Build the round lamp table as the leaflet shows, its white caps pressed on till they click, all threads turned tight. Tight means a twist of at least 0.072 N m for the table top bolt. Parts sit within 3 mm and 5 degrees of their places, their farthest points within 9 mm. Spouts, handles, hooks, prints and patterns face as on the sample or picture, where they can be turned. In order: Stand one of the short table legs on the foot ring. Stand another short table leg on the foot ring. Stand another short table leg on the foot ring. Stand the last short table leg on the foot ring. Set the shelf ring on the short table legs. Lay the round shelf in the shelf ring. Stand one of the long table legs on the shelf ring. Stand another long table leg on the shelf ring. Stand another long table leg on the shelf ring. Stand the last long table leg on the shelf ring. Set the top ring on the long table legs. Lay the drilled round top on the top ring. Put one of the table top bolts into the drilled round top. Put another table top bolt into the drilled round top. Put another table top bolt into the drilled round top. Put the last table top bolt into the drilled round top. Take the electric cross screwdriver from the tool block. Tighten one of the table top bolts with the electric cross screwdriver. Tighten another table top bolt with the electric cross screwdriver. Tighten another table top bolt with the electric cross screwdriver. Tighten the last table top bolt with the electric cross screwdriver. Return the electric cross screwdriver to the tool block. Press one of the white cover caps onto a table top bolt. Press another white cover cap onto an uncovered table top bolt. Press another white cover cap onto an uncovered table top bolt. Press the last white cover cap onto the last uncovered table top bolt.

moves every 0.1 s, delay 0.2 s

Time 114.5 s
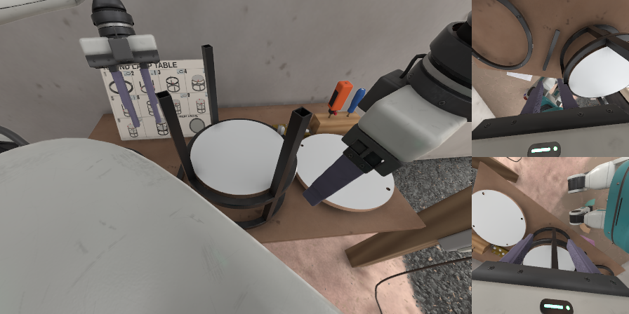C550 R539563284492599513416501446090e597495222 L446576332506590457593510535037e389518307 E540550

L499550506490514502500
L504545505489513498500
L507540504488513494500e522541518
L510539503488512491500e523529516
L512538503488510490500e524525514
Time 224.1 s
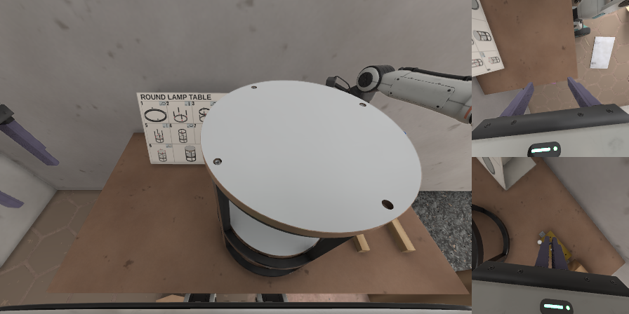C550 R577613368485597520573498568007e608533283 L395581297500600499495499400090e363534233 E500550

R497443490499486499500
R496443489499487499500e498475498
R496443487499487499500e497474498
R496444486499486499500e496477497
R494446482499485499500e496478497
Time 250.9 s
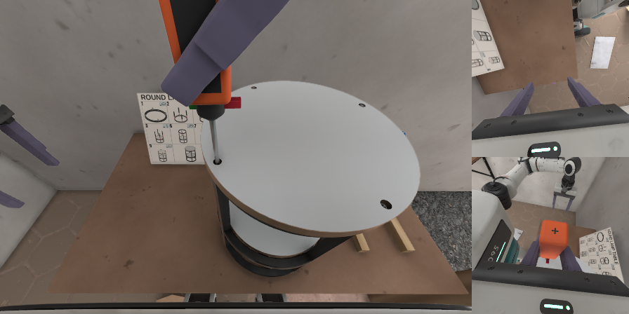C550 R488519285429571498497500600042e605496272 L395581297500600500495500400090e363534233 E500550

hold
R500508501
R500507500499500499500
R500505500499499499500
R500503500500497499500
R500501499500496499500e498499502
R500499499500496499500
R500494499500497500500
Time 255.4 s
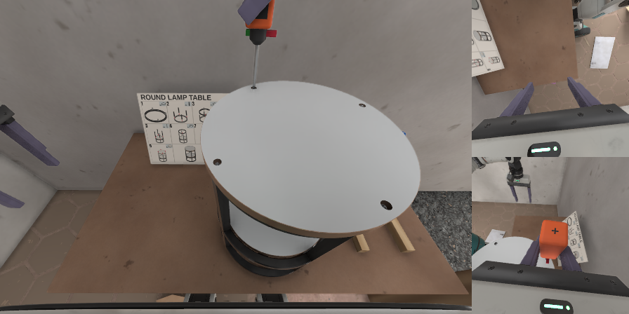C550 R504518336431571511516500599042e599502280 L395581297500600499495499400090e363534233 E500550

R500509500499500500500
hold
hold
hold
R499509501
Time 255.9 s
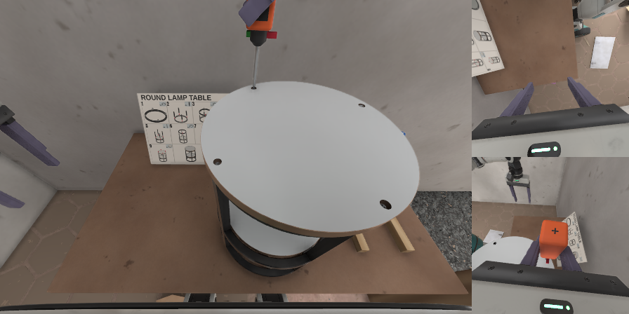C550 R504518336430571512516499599042e600502280 L395581297500600500495500400090e363534233 E500550

hold
hold
R499509500
hold
R499509501
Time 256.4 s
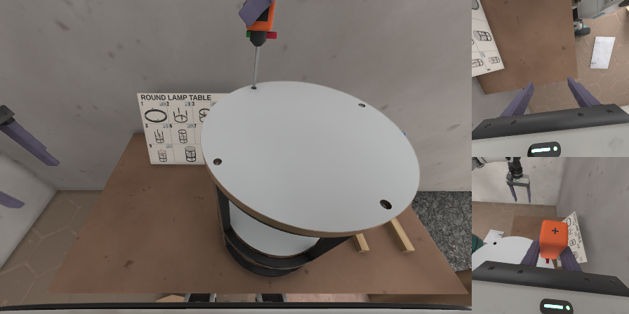C550 R504518336430571512516499599042e600502280 L395581297500600499495499400090e363534233 E500550

R499509501
hold
hold
R499509500
hold
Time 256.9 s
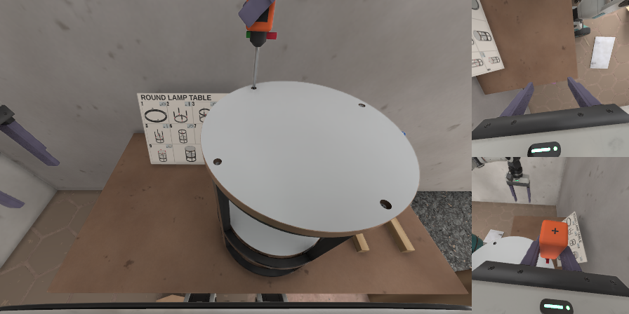C550 R504519336430571512516499599042e600503280 L395581297500600500495500400090e363534233 E500550

hold
R499509501
hold
hold
hold
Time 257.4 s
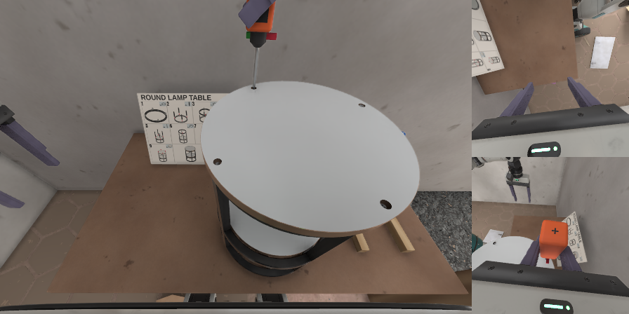C550 R504519336430571512516499599042e600503280 L395581297500600500495500400090e363534233 E500550

R499509500
hold
hold
R499509501
hold
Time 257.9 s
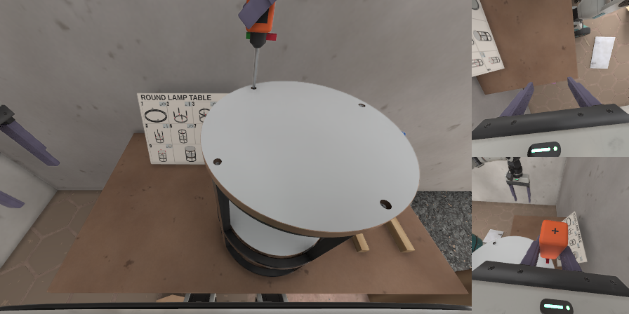C550 R504519336430571512516499599042e600503280 L395581297500600500495500400090e363534233 E500550

hold
hold
R499509500
hold
hold
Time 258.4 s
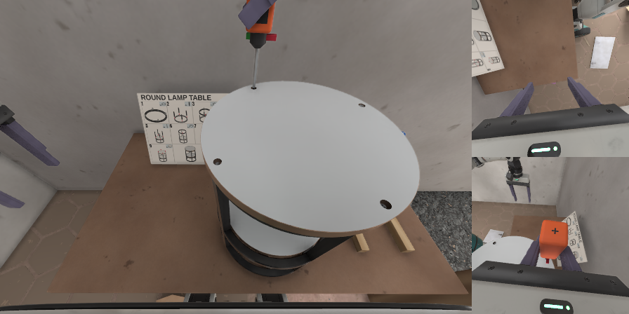C550 R504519336430571512516499599042e600503280 L395581297500600500495499400090e363534233 E500550

hold
R499508501
hold
hold
R500509501
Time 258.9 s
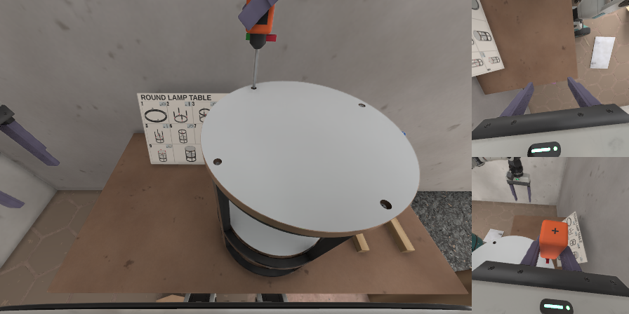C550 R504519336431571512515499599042e599503280 L395581297500600500495499400090e363534233 E500550

hold
hold
hold
hold
hold
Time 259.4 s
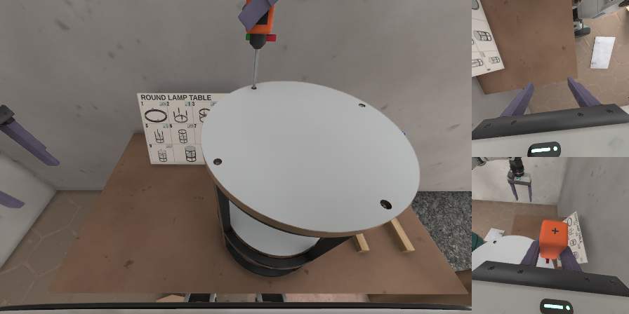C550 R504519336430571511514499599042e599503281 L395581297500600500495500400090e363534233 E500550

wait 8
R499508501
R499507501498500499500
R499505500498498499500
R499503500499497500500
R500501499499496500500
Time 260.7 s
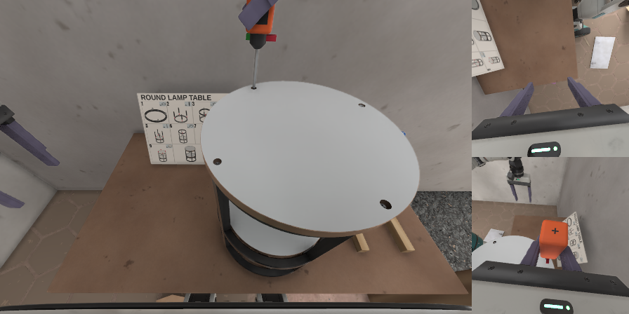C550 R504519336430571511514499599042e599503281 L395581297500600499495499400090e363534233 E500550

R500498499499496500500
R499494499499497500500
R500489498500497500500e493493501
R503483498e494490498
R507478498500499500500e495490497
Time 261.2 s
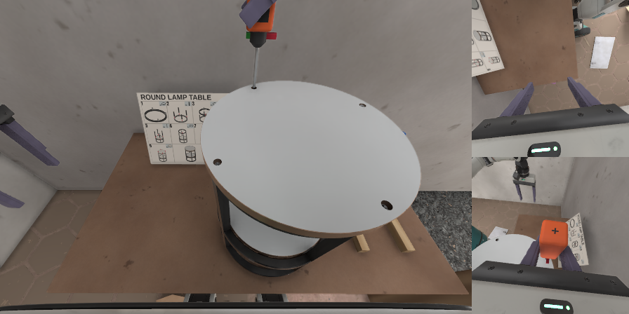C550 R504518335430571505508501600042e596502282 L395581297500600499495499400090e363534233 E500550

R517479494500500500500e504493494
R529484491500501500500e516497488
R542491488500502500500e528502482
R550497485500503500500e535507478
R554500483500503500500e536511476
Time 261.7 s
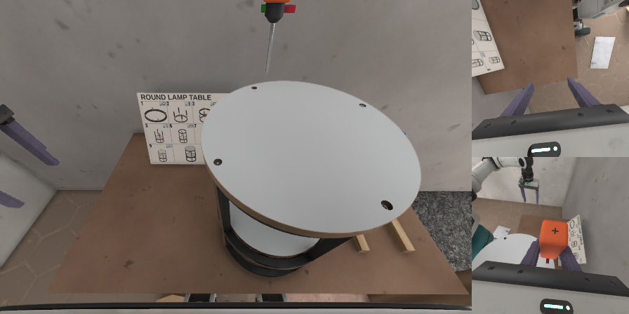C550 R514508332430571505508500600042e602500277 L395581297500600499495499400090e363534233 E500550

R554501483500503500500e532512476
R553501484499503500500e528512476
R550502484499502499500e524511476
R542506486500502499500e520511479
R531510490e516512483
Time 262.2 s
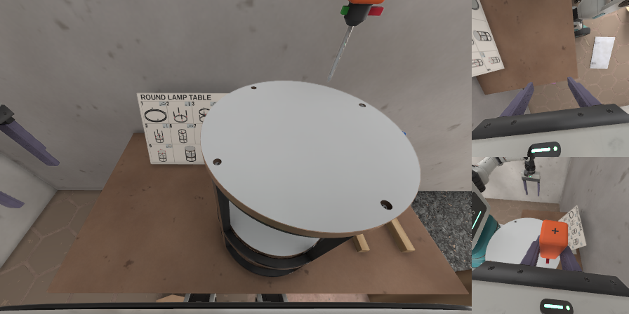C550 R543509324430571510514500599042e619506263 L395581297500600499495499400090e363534233 E500550

R518512495
R508512498499500500500
R503508499
R501504500
R500502500
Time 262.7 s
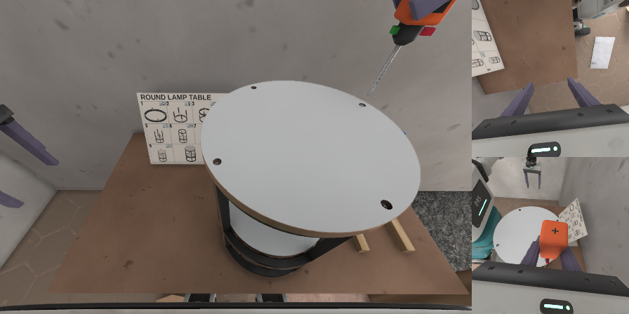C550 R554514320430571511515501599042e625511257 L395581297500600499495499400090e363534233 E500550

hold
hold
R500499500
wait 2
R500501500
R500503500
R500505501
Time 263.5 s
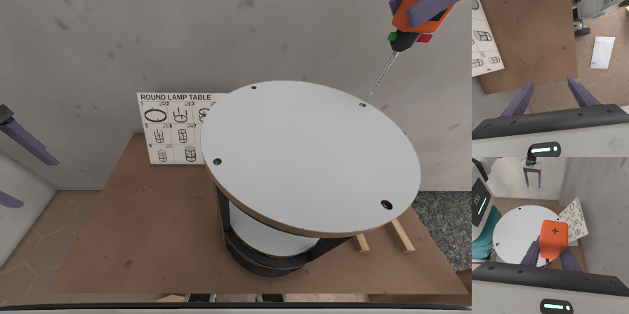C550 R555515320430571511515501599042e625512257 L395581297500600499495499400090e363534233 E500550

R500506501
R500506500
R500505500
R500506500
R500508500
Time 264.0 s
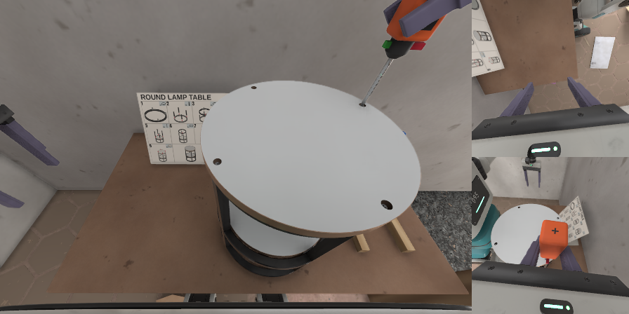C550 R555518320430571511516501599042e626513257 L395581297500600499495499400090e363534233 E500550

R500509500
R499510501
hold
hold
R500510502499501500500
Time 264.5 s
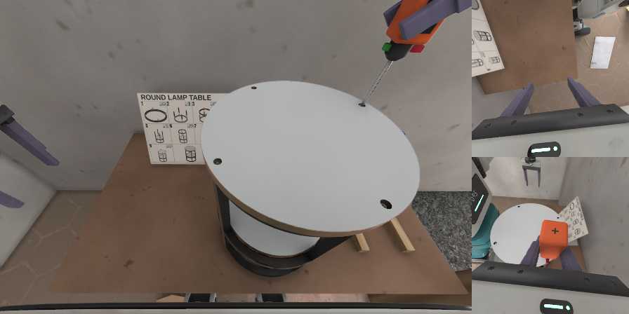C550 R555518320431571512516499599042e626514256 L395581297500600500495500400090e363534233 E500550

hold
R500510501499500500500
hold
hold
hold
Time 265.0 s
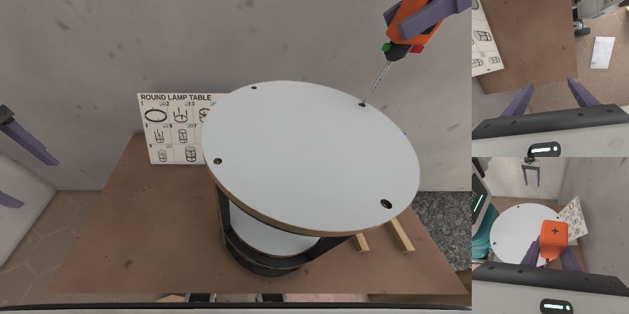C550 R555518320431571512516499599042e627514256 L395581297500600500495499400090e363534233 E500550

R500510502
hold
hold
hold
hold
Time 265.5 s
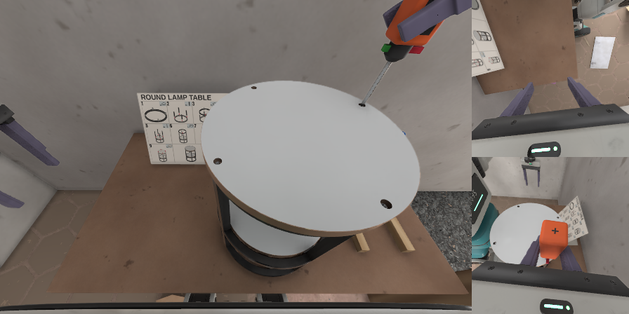C550 R555518320431571512516499599042e627514256 L395581297500600500495500400090e363534233 E500550

hold
hold
hold
R500509502
hold
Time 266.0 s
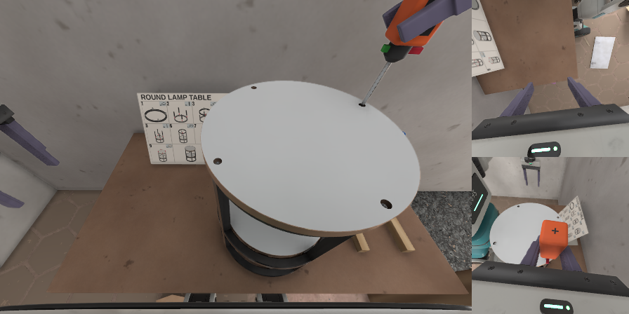C550 R555519320431571512516499599042e627514256 L395581297500600500495500400090e363534233 E500550

hold
R499509501
hold
R500509502
R500509502
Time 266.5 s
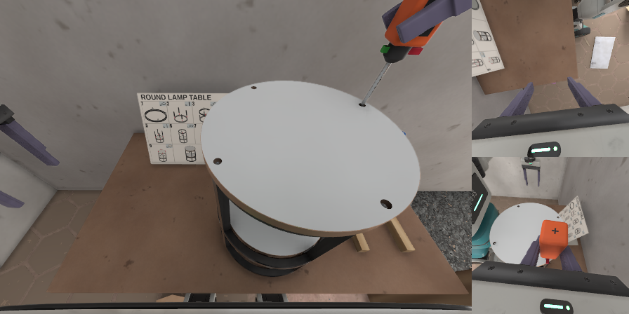C550 R555519320431571512516499599042e627514256 L395581297500600500495500400090e363534233 E500550

hold
hold
hold
R500509501
hold
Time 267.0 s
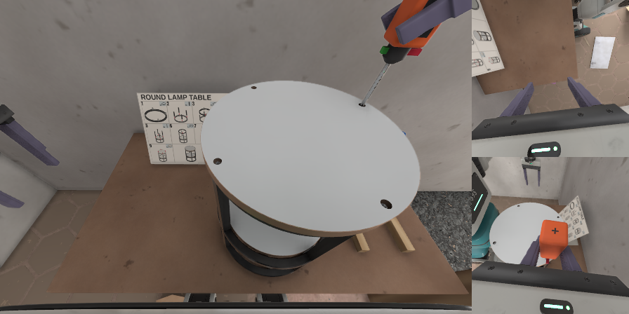C550 R555519320431571511516499599042e627514256 L395581297500600500495499400090e363534233 E500550

hold
R500509502
hold
hold
hold
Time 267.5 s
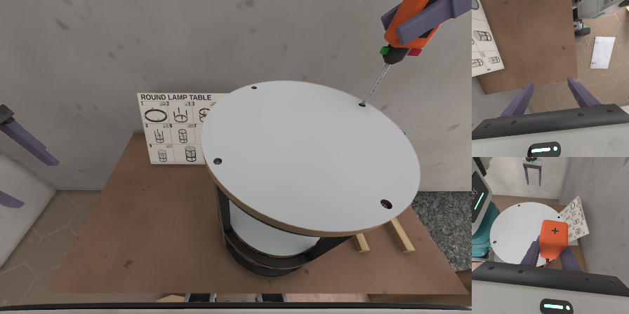C550 R554519320431571511514499599042e626514257 L395581297500600500495500400090e363534233 E500550

hold
hold
hold
R500507502499500500500
R500506502499499500500
R500503501499498500500
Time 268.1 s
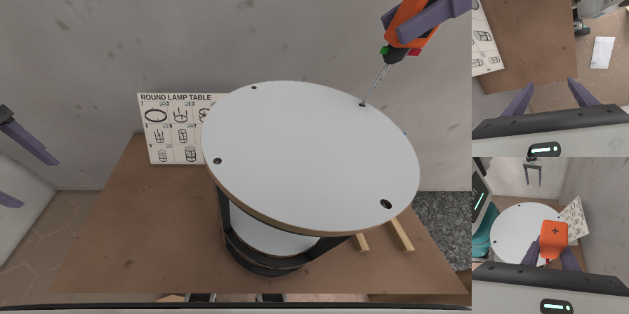C550 R555519320431571511514499599042e626514257 L395581297500600500495500400090e363534233 E500550

R500501500499497500500
R500499500499496500500
R500495500500496500500
R500490499500497500500
R502484501500499499500e494489503
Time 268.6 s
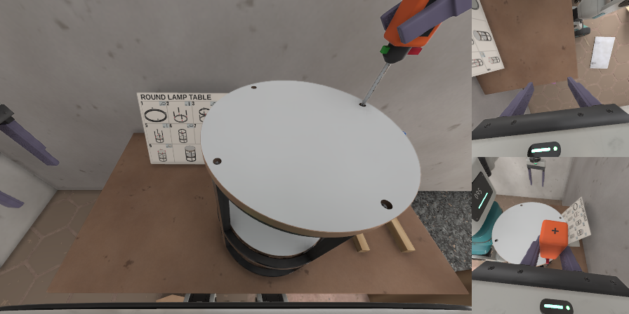C550 R554519320430571506509501600042e625513259 L395581297500600499495499400090e363534233 E500550

R505482504500502499500
R514488510499507497500
R523499517498512496500
R531515523498517495500
R536528526498521494500
